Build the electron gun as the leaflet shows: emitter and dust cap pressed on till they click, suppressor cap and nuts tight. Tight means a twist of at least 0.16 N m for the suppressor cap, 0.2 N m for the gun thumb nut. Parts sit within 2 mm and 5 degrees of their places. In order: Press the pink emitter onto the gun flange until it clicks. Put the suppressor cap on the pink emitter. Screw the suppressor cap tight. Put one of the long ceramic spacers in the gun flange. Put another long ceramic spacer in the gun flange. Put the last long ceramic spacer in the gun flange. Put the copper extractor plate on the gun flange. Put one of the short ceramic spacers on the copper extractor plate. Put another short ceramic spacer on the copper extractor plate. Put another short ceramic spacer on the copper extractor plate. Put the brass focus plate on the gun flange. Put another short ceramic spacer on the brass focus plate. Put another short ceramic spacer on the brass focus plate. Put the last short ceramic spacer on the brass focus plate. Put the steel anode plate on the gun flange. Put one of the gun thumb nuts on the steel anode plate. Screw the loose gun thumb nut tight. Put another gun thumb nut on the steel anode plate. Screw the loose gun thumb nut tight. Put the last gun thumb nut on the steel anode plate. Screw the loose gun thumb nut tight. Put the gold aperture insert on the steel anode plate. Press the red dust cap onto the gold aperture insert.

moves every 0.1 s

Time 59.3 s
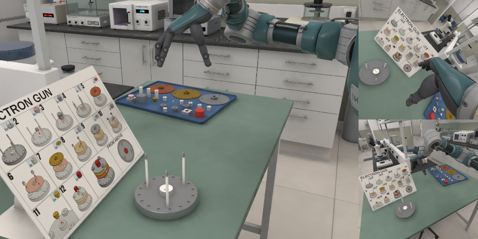C525 R502555457499600500400499506096t515488623i521606624m504606625r487607622l472604602e551544526

R501499499
R501497499
R501490499e500491500
R501482498e500483500
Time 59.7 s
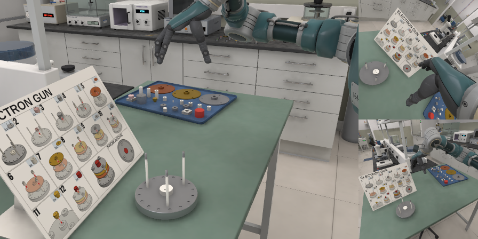C525 R501552457500600500400500506096t515488623i521606624m504606625r487607622l472604602e550543526

R502476498e501477501
R502475499e500478500
R501476499e500479500
R501482499e501481502
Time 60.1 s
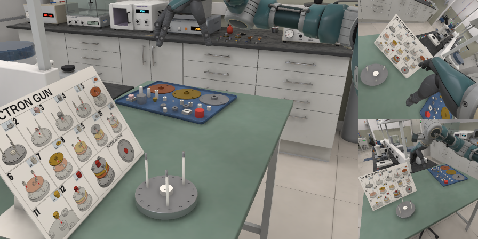C525 R502541457500600500400500506096t515488623i521606624m504606625r487607622l472604602e550533526

R501490499e502488503
hold
hold
hold
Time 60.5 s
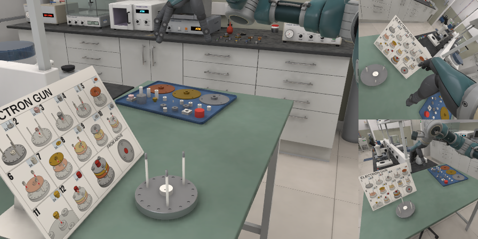C525 R502540457500600500400500506096t515488623i521606624m504606625r487607622l472604602e551529526

hold
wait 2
Ri501500500r500489501l500498501
Ri502500500m501500500r500458494l502476507
Rm502500500r502436467l506446496
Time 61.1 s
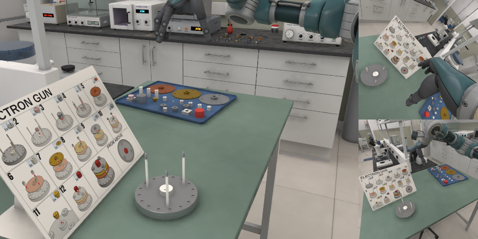C525 R502540457500600500400500506096t515488623i522605624m504606625r487579621l473591608e551529526

Ri502500500m502500500r503447447l507438468
Rr502475452l504460454
hold
Rl501500485
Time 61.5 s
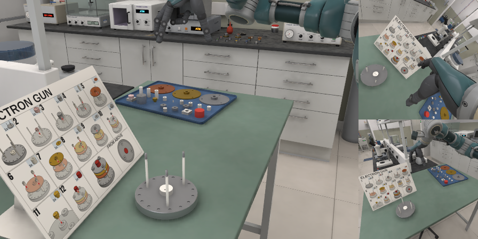C525 R502540457500600500400500506096t515488623i524605624m506606625r490540568l478539564e551529526

Ri500498501r500500498l501500494
Rt500506501i500491501m500494500l501500496
R501499498t500511501i500486501m500488500e502496502
Rt500511501i500488500m500488500e503494503
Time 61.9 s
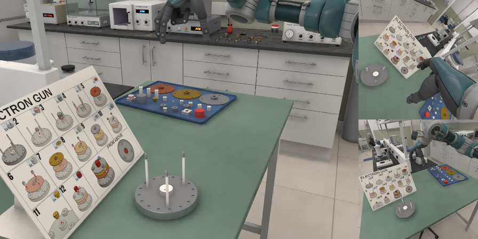C525 R502540457500600500400500506086t515496624i524594626m506598625r490540567l479539560e551529526

R501498499t500512500i500490499m500488500
Rt500513500i500489500m500488500
Rt500513500i500488500m500488500
Rt500513500i500494500m500488500
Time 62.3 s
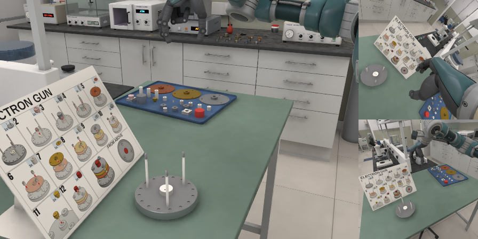C525 R502540457500600500400500506057t515510624i524581625m506584625r490540567l479539560e551527527

Rt500505500i500495500m500495500
R502500498t500503500i500497500m500495500
R503499497t500499500i500499500m500499500
Rt501511499i499494500m500493499r500501498l500500499
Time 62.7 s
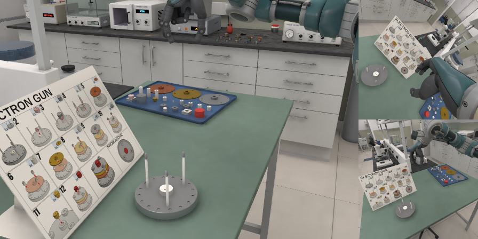C525 R502540457500600500400500506049t515515624i524578625m506578625r490540566l479539560e551527526

Rt500502500i500499500m500499500r500501500l501500500
Rt500510499i500494499m500495499r500500499l500500499
Rt499497500i501502500m500502500r500500501l500500501
Ri500502500
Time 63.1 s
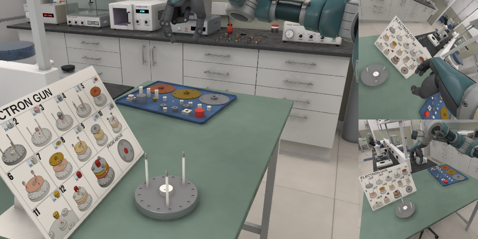C525 R502540457500600500400500506039t515521624i524574625m506575625r490540566l478539559e551527526

R501501498499500500500
R502503497497500499500
R504505495494501497500e504504506
R506507493490502495500e506504508
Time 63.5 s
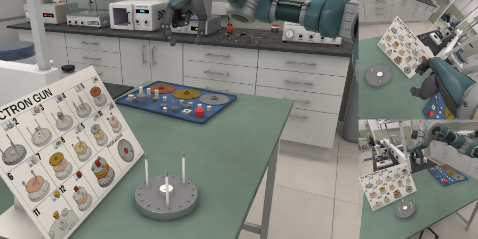C525 R503541455503600493400503507044t515518624i523576625m506577625r490540566l478539560e552528527

R507509492487503493500e507506509
R509510490484504491500e509507511
R511510488480505489500e511510513
R514508487477507487500e513510514
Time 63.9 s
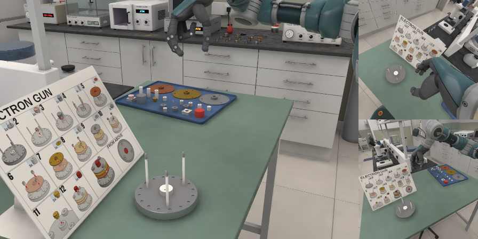C525 R507546450516593466403520510044t515518624i523576625m506577625r490540566l478539560e555531532

R515506486474509484500e515510516
R516503485471512481500e517511517
R516497486469514478500e519512517
R515492487467516475500e521511517
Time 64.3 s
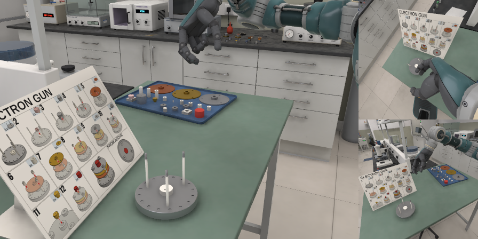C525 R514545442529561426416553511044t515517624i523576625m506577625r490540566l478539560e562536538

R512485490465519471500e524509518
R507480495463522467500e526510518
R501475502462524464500e529512519
R494472510461525461500e532509519
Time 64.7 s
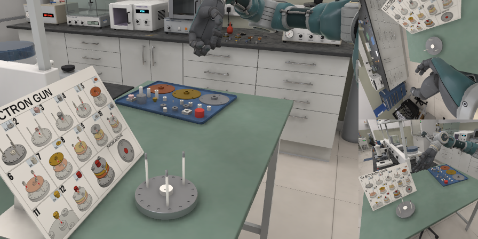C525 R515533441513498401455589492044t515517624i523576625m506577625r490540566l478539560e573540546

R486471519460526458500e531506516
R479473529460527456500e535505517
R473478540459528454500e534504514
R469485550457528453500e537502514
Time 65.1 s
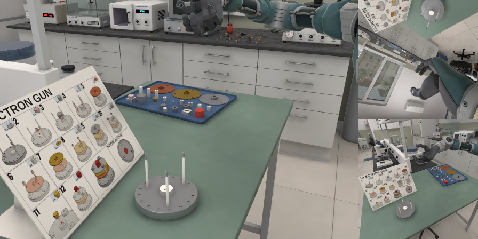C525 R503521457454451426504582443044t515517624i523576625m506577625r490540566l478539560e587541553

R468496559456528452500e535499511
R469506566455529453500
R473516572455529454500
R480526575455530456500
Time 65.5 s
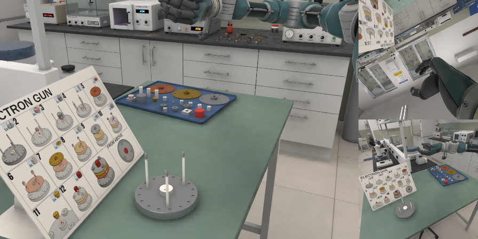C525 R488526490404474488507518402044t515517624i523576625m506577625r490540566l478539560e603540557

R489535576455531459500
R499542573455531462500
R508546569456532464500
R517547563459533467500
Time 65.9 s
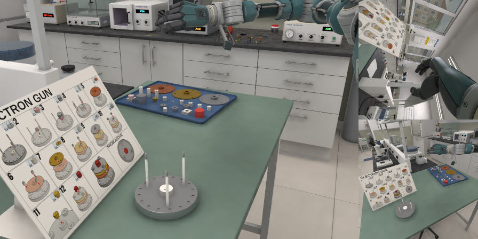C525 R489548524413538531455463419044t515517624i523576625m506577625r490540566l478539560e617535558

R526547557462533470500
R534545549464533473500
R539542542467532476500
R541538534471531479500
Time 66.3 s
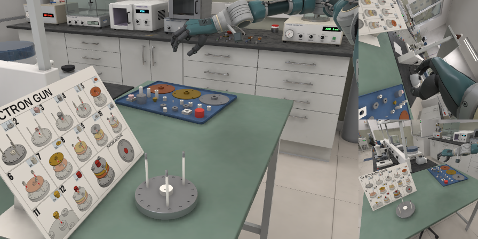C525 R506570545454583531412460475044t515517624i523576625m506577625r490540566l478539560e627528558

R541532527475530481500
R540527521478528483500
R538523516481525485500
R534518511485522487500
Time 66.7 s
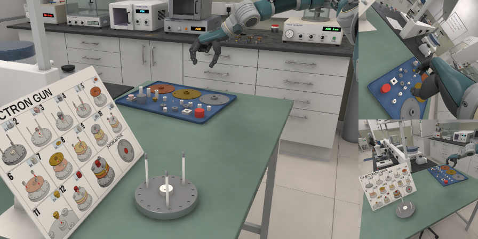C525 R524582554485598513404482524044t515517624i523576625m506577625r490540566l478539560e634522556

R530513507488519489500
R525510504490515491500
R519507503493511493500
R513504502496508495500
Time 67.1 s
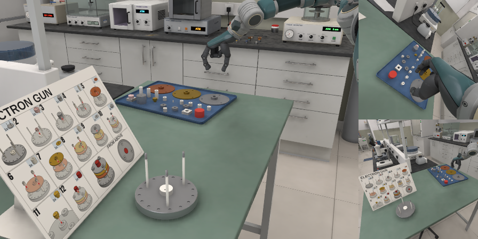C525 R534587556499600501411498545044t515517624i523576625m506577625r490540566l478539560e637519555

R507501500498504498500
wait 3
R500500499
hold
R500500499
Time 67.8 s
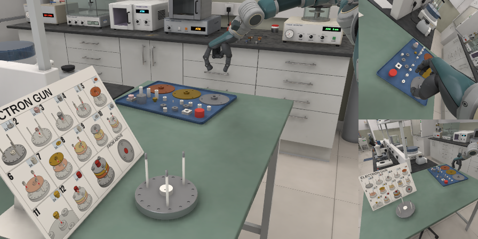C525 R535587556500600500412500547044t515517624i523576625m506577625r490540566l478539560e638518554

hold
hold
R500499499
B501497504
B502491512
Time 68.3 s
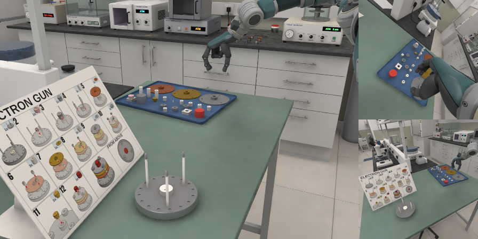C525 R534587556500600500411500546044t515517624i523576625m506577625r490540566l478539560e637518555

B503484523
B505476533
B507469542
B509464549
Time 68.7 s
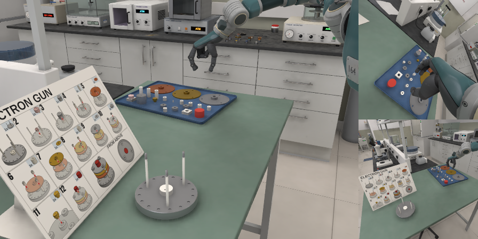C525 R519587556499600500407500536044t515517624i523576625m506577625r490540566l478539560e624518565

B510461555
B511458559
B511457561
B511457561
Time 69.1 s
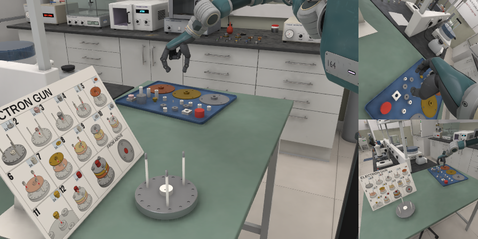C525 R494587553500600500402500519044t515517624i523576625m506577625r490540566l478539560e596518580

B511459558
B510462554
B508466548
B506471541
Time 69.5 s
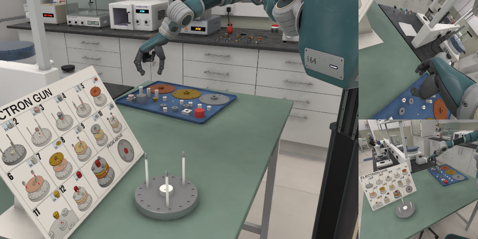C525 R473587546500600500400500503044t515517624i523576625m506577625r490540566l478539560e568518590

B505478531
B504485521
B502492511
hold
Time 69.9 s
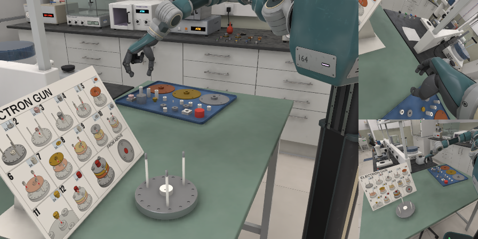C525 R465587543500600500400500497044t515517624i523576625m506577625r490540566l478539560e556518592

hold
hold
hold
R500501500
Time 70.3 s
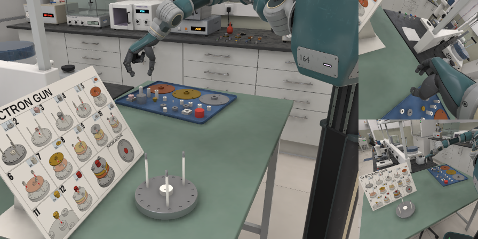C525 R466587543500600500400500497044t515517624i523576625m506577625r490540566l478539560e556518592

hold
hold
hold
R497499510500497500500t500503500i500497500m500497500
R492499522500493500500t501505500i500498500m500499500l501500499
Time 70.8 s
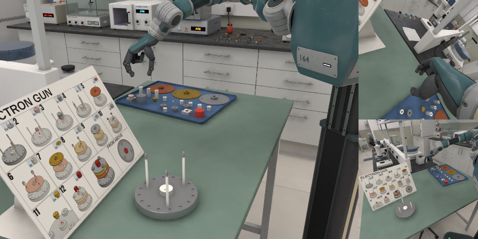C525 R465587544500600500400500495044t515518624i523576625m506576625r490540566l478539560e556518592

R487499534500489500500t502518497i499492499m500492498r500500498l501500498
R484499542500486500500t500502500i500498500m500497500r500500499l501500500
R483500546501485501500t501512498i500493499m500493499r500500499l500500499
R483502545501484501500t499492502i501502501m500501502r500500501l500500501
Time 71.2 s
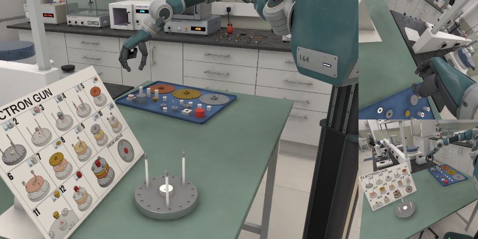C525 R458587562500600500403500476029t516527623i523571625m506571624r490540565l479539559e558517592

R484506541501483500500
R486509538501483500500
R487514534500486501500i500501500m500501500
R488520531500489501500t500499500
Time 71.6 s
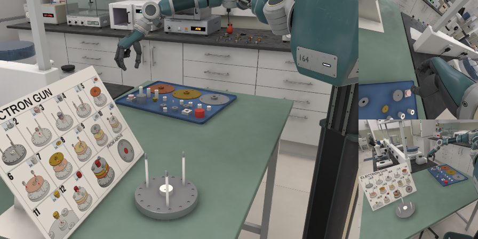C525 R451592579500600499411500454036t515521625i524572626m506572626r490540566l479539560e552525592

R491530525501493500500
R494539518
R497542509
R501540503
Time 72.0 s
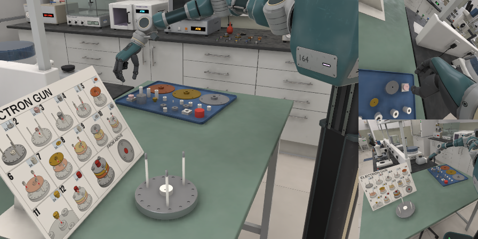C525 R448608588500600499414500448036t515521625i524572625m506572625r490540566l479539560e543532589

R502531500
R502520499
R502510499
hold
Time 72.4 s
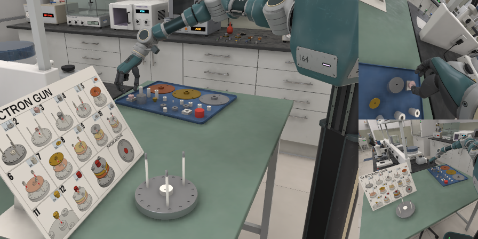C525 R448618588500600500414500448036t515521625i524572625m506572625r490540566l479539560e540535588

hold
hold
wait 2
R502497498
hold
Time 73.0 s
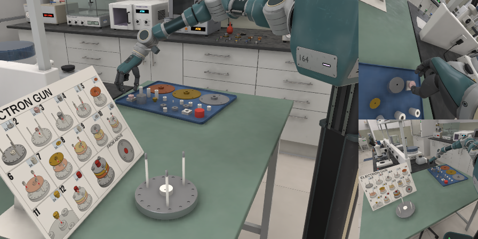C525 R448618588500600500414500448036t515521625i524572625m506572625r490540566l479539560e540534588

hold
hold
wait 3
R503506501
R504513503
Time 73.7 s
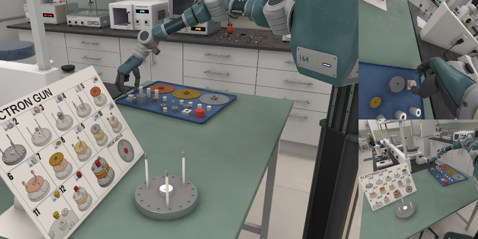C525 R449620588500600500414500448036t515521625i524572625m506572625r490540566l479539560e540535588

R504515504
R504513504
R503507502
hold
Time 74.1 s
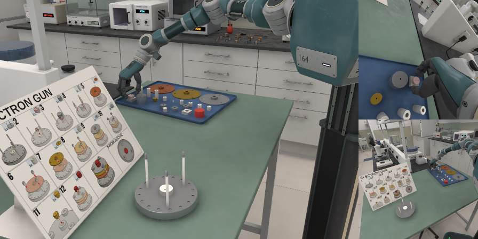C525 R449624590500600500414500448036t515521625i524572625m506572625r490540566l479539560e538537587

R502499499
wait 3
Rt500506500i500495500m500495500
hold
Ri500495500m500495500
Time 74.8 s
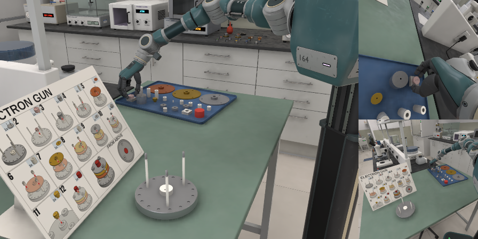C525 R449624590500600500414500448027t515526625i524568625m506568625r490540566l479539560e538537587

Rt500505500i500495500m500495500
Rt500505500i500495500m500495500
Ri500495500m500495500
Rt500505500i500495500m500495500
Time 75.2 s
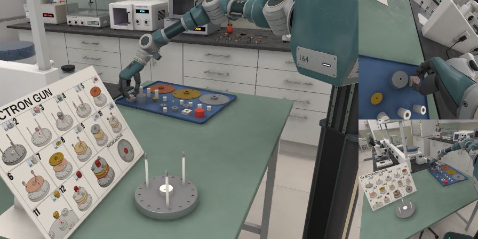C525 R449624590500600500414500448019t515530625i524563626m506563626r490540566l479539560e539537587

Rt500499500i500495500m500500499
Rt500502499i500499500m500498499
R502499499t501511497i499496499m500495498r500500499l500500499
Rt502519494i499494497m500491497r500500497l500500497
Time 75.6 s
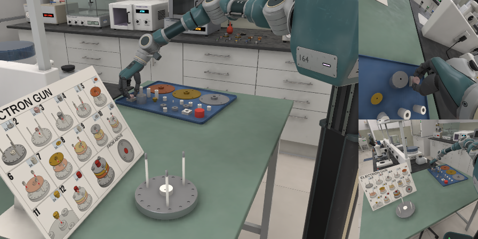C525 R449624590500600500414500448017t515530625i524561626m506563626r490540566l479539559e539537587

Rm500492497l501500497
Ri499493497m500492497r500500497
Rm500491497r500500497l501501497
hold
